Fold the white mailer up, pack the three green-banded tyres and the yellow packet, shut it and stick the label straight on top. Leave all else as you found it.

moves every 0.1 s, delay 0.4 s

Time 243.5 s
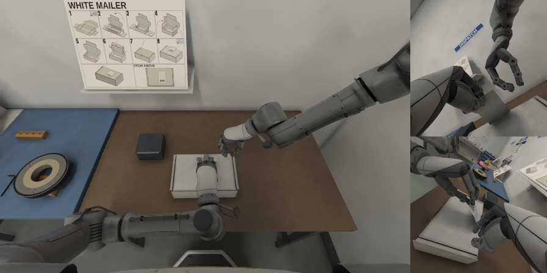C552 R524653349497600494401498514010t516537634i525564635m506564635r488565631e606540325 L503647337489557581507582443000t517456634i526445635m509446634r488451630e420636272 E500552

L501496499500507500500t494476489i497512495
L502499498500510500500t495476489i497513494
L502500498500511500500t495476489
L502499499500511499500t495476489
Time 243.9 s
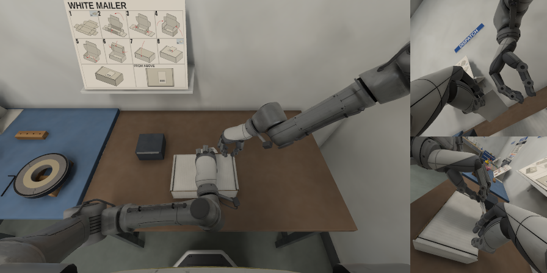C552 R524653349497600494401498514010t516537634i525564635m506564635r488565631e606540325 L502641341490557581507582443000t517456634i525445635m508446634r488452630e420634277 E500552

L501500499500510499500t495476490
L500505497t495476490
L500510494t495476490
L499513490t495475490m497513492
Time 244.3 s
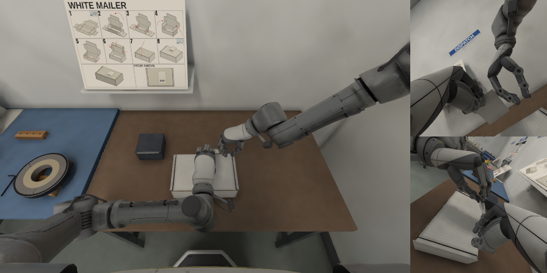C552 R525653349497600494401498514010t516537634i525564635m506564635r488565631e606540325 L504641341501558582499582442000t517456634i524445635m508446634r488452630e414631279 E500552

L498514487t495475490
L498514485t495475489i498514494
L498513485t495476489r500501500e499503493
L498513485t495476489i497513494
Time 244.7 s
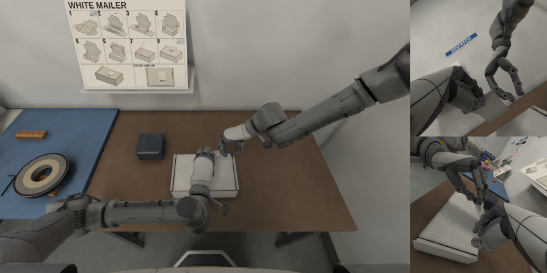C552 R525653349497600494401498514010t516537634i525564635m506564635r488565631e606540325 L504643340507558581495582443000t517456634i524445635m508446634r488452630e410629279 E500552

L498514486t495475489i496509496
L498515486t495475489
L498516488t495475489i497512494
L498517489t495475489i497514493
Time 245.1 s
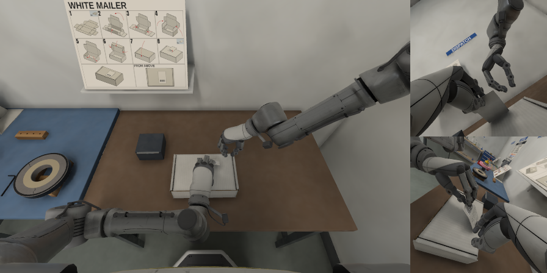C552 R525653349497600494401498514010t516537634i525564635m506564635r488565631e606540325 L504650334507557582495582443000t517457634i526446635m507446634r488453630e410632275 E500552

L499517491t495475489
L499516493t495475489
L499514494t495475489i498515493
Lt495475489i499516492
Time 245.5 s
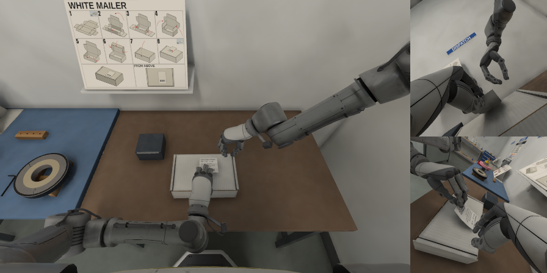C552 R525653349497600494401498514010t516537634i525564635m506564635r488565631e606540325 L503657329507558581495582443000t517456634i524445635m507446634r488453630e410634270 E500552

L500502498t495475489i500517492m498511493
Lt495475489i501519491
Lt495475489i501518491
L499498500t495474489i500515493m498512493r501501499
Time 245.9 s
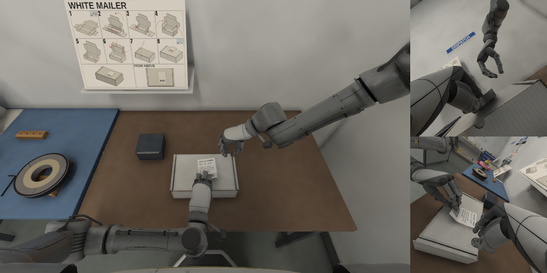C552 R525653349497600494401498514010t516537634i525564635m506564635r488565631e606540325 L503663327507558582495582443000t517456634i521444635m507447634r488453630e411636267 E500552

L500493502t495474489i499513494m497512492
L500486504t496474488i498510495m499511493r500502499e498495510
L500480506t496473488i496506497m500507495r499500500
L501478509t496472488i496508496m501506496r500499500
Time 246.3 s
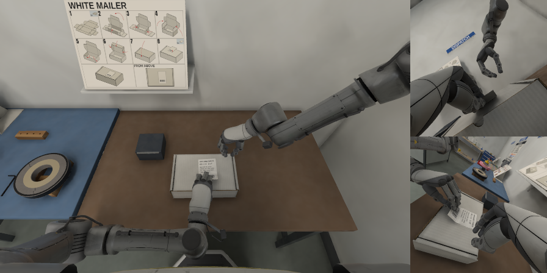C552 R525653349497600494401498514010t516537634i525564635m506564635r488565631e606540326 L503663326507558581495582443000t517457634i523446634m508447633r488452630e411636266 E500552

L502478511t495474488i497511495m503504498
L502478512t495475489i497513494m501507496
L501480514t495476489m499511494
L501482517t495476489i497512495m499512493
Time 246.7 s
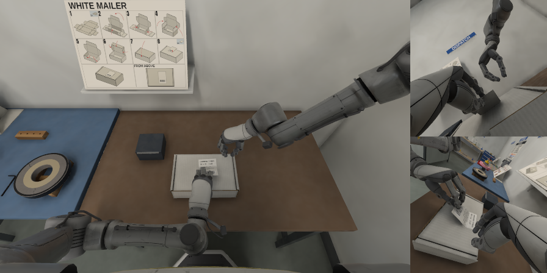C552 R525653349497600494401498514010t516537634i525564635m506564635r488565631e606540325 L503658329507558581495582442000t517457634i525445635m504448633r488454629e410634269 E500552

L501484519t495476489m501509495
L501484517t495479491i497510496m503505498r500498501e501491518
L501483511t495483494i497507497m502505498
L501484504500501500500t496483494m501507496
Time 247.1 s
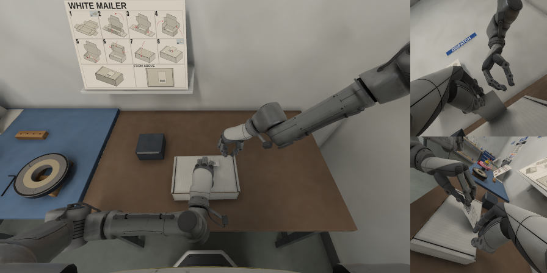C552 R524653349497600494401498514010t516537634i525564635m506564635r488565631e606540326 L504649335507558581495582442000t518456634i526445635m503447633r489453629e410632274 E500552

L501490500500504500500t496483493i497508496m500508495
L501496499501508500500t496483493i498509496m500509495
L502499499501510500500t495483493i498510496
L502500499500510500500t495482493
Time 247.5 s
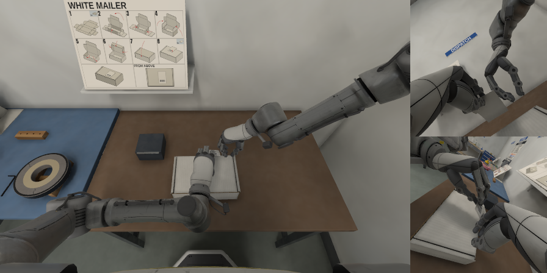C552 R525653349497600494401498514010t516537634i525564635m506564635r488565631e606540325 L505642341507558581495582442000t517456634i526444635m506445635r489451630e410629280 E500552

L501505496t496481492m499509495
L499510493t496481492
L498513490500501500500t496480492m499510495
L497514488t496480492i497510496
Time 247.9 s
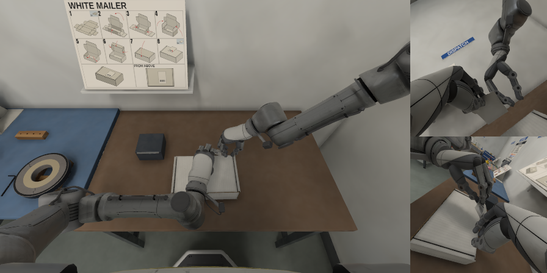C552 R525653349497600494401498514010t516537634i525564635m506564635r488565631e606540325 L506641341516557580489582444000t517456634i526444635m507446634r489451630e406626283 E500552

L496514486t496479491i497511495
L496513485t496478491m498510494
L496513485t496478491i497512495
L496514486t496477490i497511495
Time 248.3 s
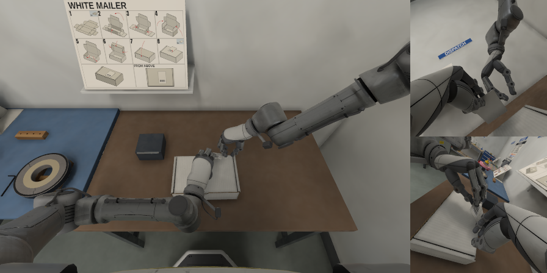C552 R525653349497600494401498514010t516537634i525564635m506564635r488565631e606540325 L506645338519558580486582444000t517456634i526444635m507446634r489451630e404625282 E500552

L496515487t496476490i497512495e500504492
L497516488t496476489i497512494e501504493
L498517490t496475489e501505493
L498517492t497475489i497513494e502505492
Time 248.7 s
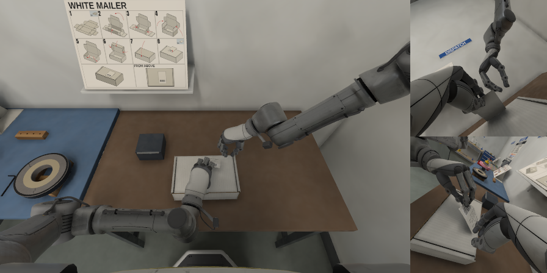C552 R525653349497600494401498514010t516537634i525564635m506564635r488565631e606540325 L505651333519558579486582444000t517457634i525445635m506446634r489451630e403628276 E500552

L498516493t496474489i497513494r500501500e502504494
L498513494t497474488e502503495
L499508496t497474489i496511495e502502498
Lt497474489
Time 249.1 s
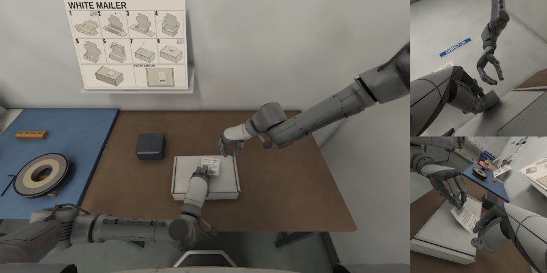C552 R525653349497600494401498514010t516537634i525564635m506564635r488565631e606540325 L503658328519558580486582444000t517456634i525445635m506446634r489451630e403629272 E500552

Lt496474489i496512495r500502499
Lt496475489
L499498500t496475488i496512494
L500493501t496475489
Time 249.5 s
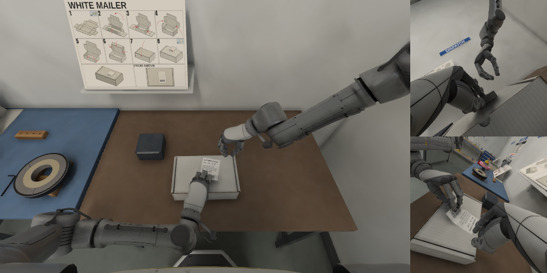C552 R525653349497600494401498514010t516537634i525564635m506564635r488565631e606540325 L503663327519557580486582444000t517456634i526445635m506446634r489451630e403631270 E500552

L500487503t496474489i497513494
L500482506t496475489i497513494
L501479509t496475488
L502478511t496474489i496512495
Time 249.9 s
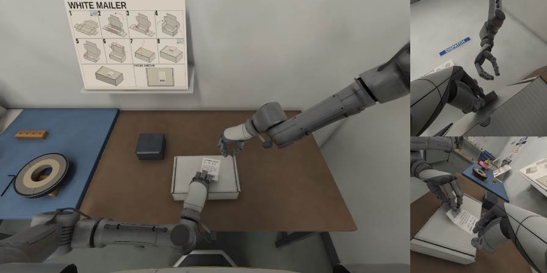C552 R525653349497600494401498514010t516537634i525564635m506564635r488565631e606540325 L503663327519558579486582444000t517456634i525445635m506446634r489452630e403631270 E500552

L502479512t496475489i497514494
L502480512t496475489i497514493r500499500
L502481512t495475489e501491516
L501483509t495475489i498515492
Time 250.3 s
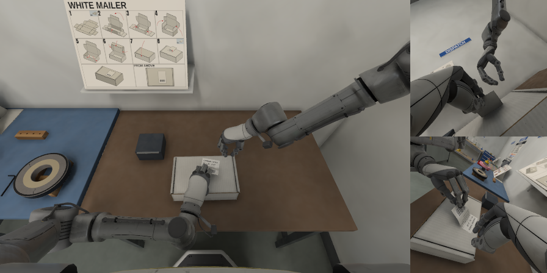C552 R525653349497600494401498514010t516537634i525564635m506564635r488565631e606540325 L503655330519558579486582444000t517456634i524445635m506446634r489453629e402629273 E500552

L500486505t495475489i499517491
L499491501t494475489
Lt494475489i498515493
Lt495475488i497511495m500511493
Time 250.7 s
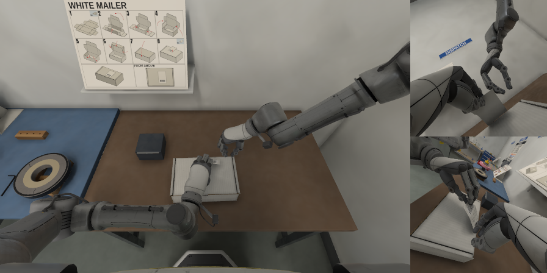C552 R525653349497600494401498514010t516537634i525564635m506564635r488565631e606540325 L504648336519558579486582444000t517456634i522444635m506447634r489453629e402626278 E500552

Lt495475489
L500500499500499499500t495475489i497514494m498512493
L500501495500496499500t495475489i497511495m496513492
L500502490500493499500t495475489i497513494m497512493
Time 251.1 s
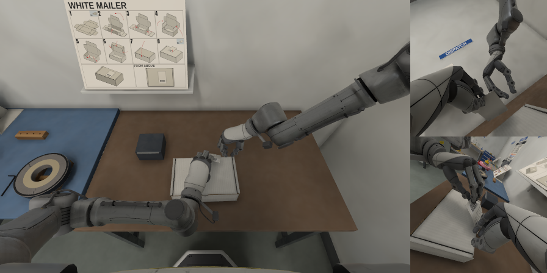C552 R525653349497600494401498514010t516537634i525564635m506564635r488565631e606540325 L504645336519558579486582444000t517456634i524445634m506446634r489452629e402625280 E500552

L501504486500490498500t495475489i498515493m500510495
L500504485501489498500t495475489i497513494m497511493
L500504486501489498500t495474488i497510495m496513492
L500503489500491498500t495474489i496507497
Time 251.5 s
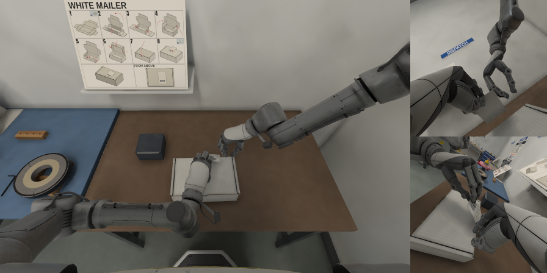C552 R525653349497600494401498514010t516537634i525564635m506564635r488565631e606540325 L504645335517558580489582443000t517457634i524445635m507447633r489452629e403626279 E500552

L500502493500494499500t495474488i497510495
Lt495474489i497511495m497512493
Lt495474489i497512494
Lt495474489m498511494
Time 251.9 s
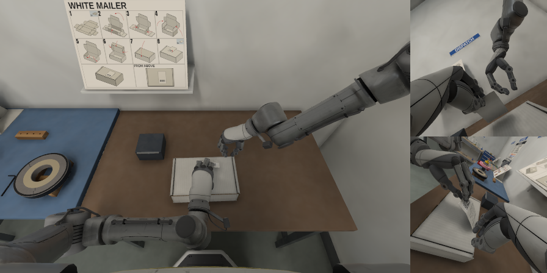C552 R524653349497600494401498514010t516537634i525564635m506564635r488565631e606540326 L504647330506557582500582443000t517457634i525446634m509447633r489452629e410634271 E500552

Lt495474489m500509495
L500500499500501501500t495474488i497513494
L501500499500502502500t495474488
L501501499500503503500t495474489i498514494m499510494
